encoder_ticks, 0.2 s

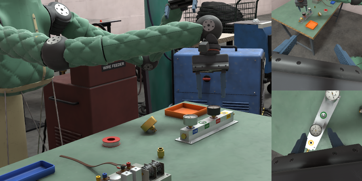R joints 82 8 -65 43 -136 98 89, 1103 -115 959, 21 -32 -92, -88 -48 -3, 60. L joints 42 47 -3 112 99 -87 144, 730 347 1167, 36 -79 -49, -93 -29 -21, 110. Torso joints 595. Camera 1709 -1351 1316, -57 79 -24, 81 58 -4
2985,2135,1310,2536,501,3167,3064,60,2530,2582,2012,3322,3175,1060,3688,110,595

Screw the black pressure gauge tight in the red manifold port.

2960,2207,1322,2692,505,3134,2980,60,2528,2582,2012,3322,3174,1060,3687,110,596
